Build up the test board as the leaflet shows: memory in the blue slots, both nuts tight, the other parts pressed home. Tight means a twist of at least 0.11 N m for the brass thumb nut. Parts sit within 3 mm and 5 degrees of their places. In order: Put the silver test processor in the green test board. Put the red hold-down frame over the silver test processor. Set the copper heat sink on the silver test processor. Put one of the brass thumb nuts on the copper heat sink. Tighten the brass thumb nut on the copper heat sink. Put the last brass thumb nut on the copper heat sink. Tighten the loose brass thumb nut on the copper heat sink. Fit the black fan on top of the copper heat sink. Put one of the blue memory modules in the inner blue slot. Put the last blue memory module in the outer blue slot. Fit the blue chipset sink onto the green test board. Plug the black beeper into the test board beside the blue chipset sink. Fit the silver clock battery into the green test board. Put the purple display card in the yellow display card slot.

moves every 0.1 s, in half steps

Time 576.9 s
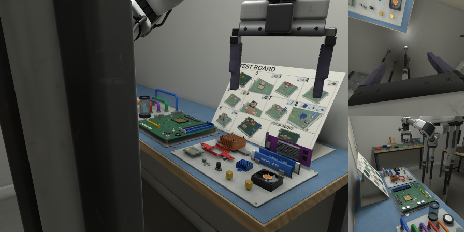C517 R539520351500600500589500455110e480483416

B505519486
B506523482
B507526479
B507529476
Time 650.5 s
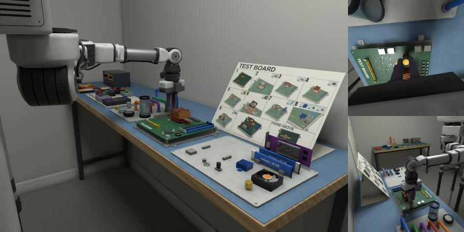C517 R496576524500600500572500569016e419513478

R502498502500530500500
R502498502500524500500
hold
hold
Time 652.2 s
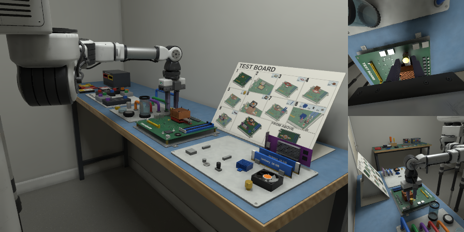C517 R497573524500600500581500558030e420512478

R521458444500482500500
R528468420500474500500
R533482407500468500500
R536490400500466500500
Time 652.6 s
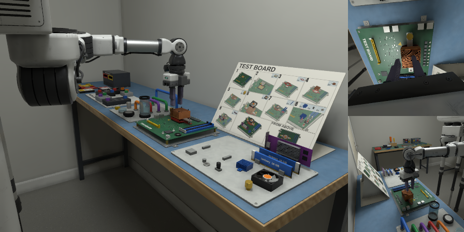C517 R502566509500600500570500572030e418507477

R537494398500466500500
R537498396498466500500
R537500398498466498500
R537504398498466498500
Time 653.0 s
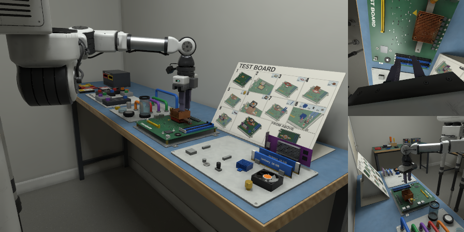C517 R511565486500600500550500587030e422503477

R535506398500466500500
R535506398500466500500
R537506398498464500500
R537508398498464500500
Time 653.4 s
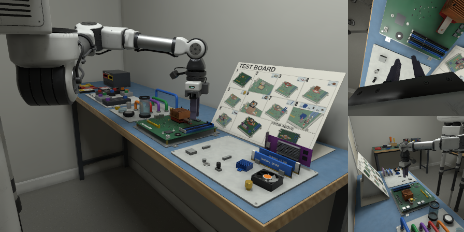C517 R519567464500600500526500597030e430500477

R536510400500466500500
R536510400500466500500
R538510400500466498500
R536512400500466500500
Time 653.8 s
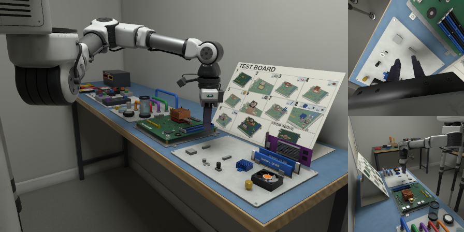C517 R527569443500600501501499600030e445496475

R536512400500466500500
R535514398500466500500
R536516400498466498500
R538516400498466498500e583504470
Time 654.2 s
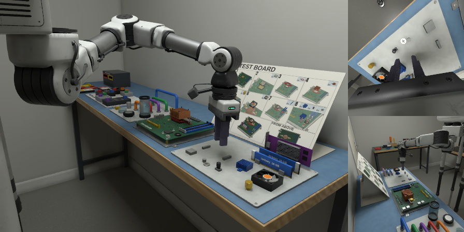C517 R535572421500600501476500597030e462495470

R538516400500466500500e588506463
R536520400500466500500
R535522405500468500500
R529522418500472500500
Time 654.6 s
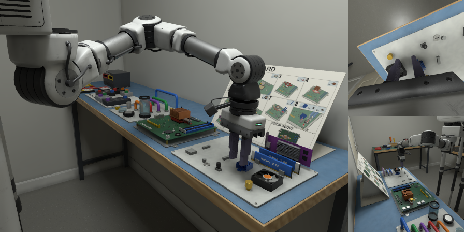C517 R543576400500600501453499588030e481496461

R523522436500478498500
R514518460500486498500
R506512482
R503506495500498500500
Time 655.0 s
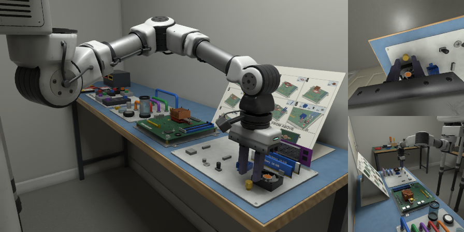C517 R547580390501600501443500582030e490497455

hold
R500500500
hold
hold
R498514500
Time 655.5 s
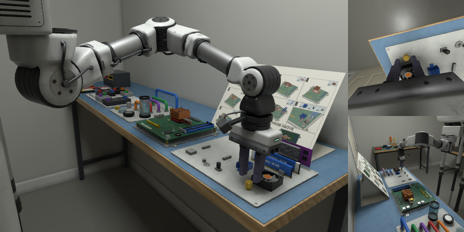C517 R547580390501600501443500582030e490497455

R498526500
R500528500
R502520500
R500510500
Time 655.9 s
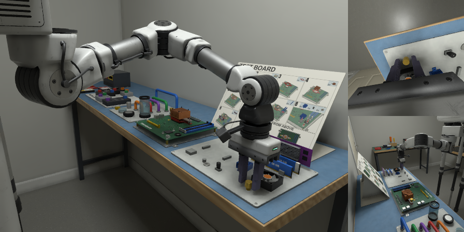C517 R547586390501600501443500582030e491500455

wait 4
R500500500500500500470
hold
hold
hold
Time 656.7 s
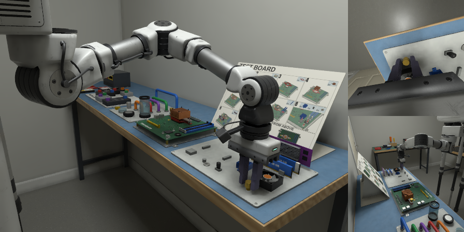C517 R547586390501600501443500582024e491500455

hold
hold
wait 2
R498488509500498500500
R494474522500492500500
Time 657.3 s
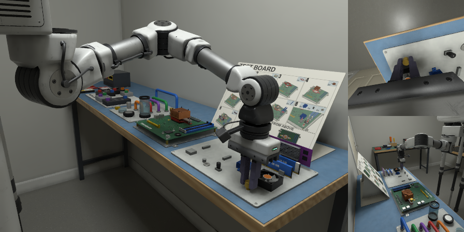C517 R547585390501600501442500582016e490500455

R486470548500480500500
R479472572500470500500
R476476587500466500500
R473480592500464500500e425490543
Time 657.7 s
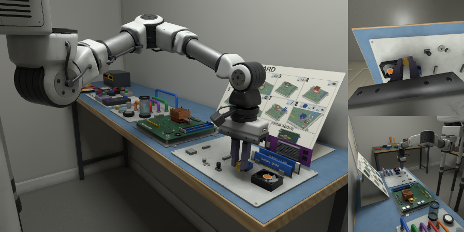C517 R543579404501600501428500569016e478495462

R473484592500464500500e424516547
R475486591500464500500e425520543
R475488593500464502500
R475488593500464502500
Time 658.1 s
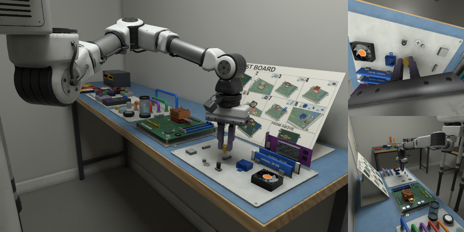C517 R537576424501600500412500547016e462497471

R475488591500464500500
R473488592500464500500
R473488594500464500500
R475490593500464500500
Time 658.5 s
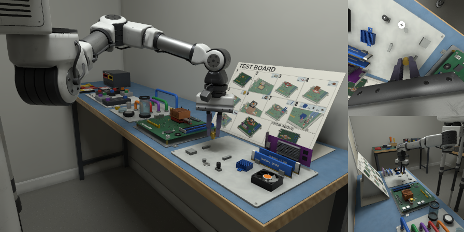C517 R531573444500600500402500521016e448495474

R475492591500464500500
R475492591500464502500
R475494593500464502500
R475494593502464500500
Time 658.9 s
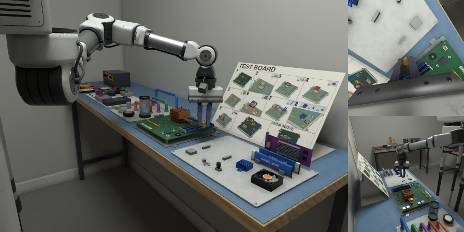C517 R525571464500600500400500494016e438494475

R475494591502464500500
R475496591500464500500
R473500592500464500500
R475502591500464500500
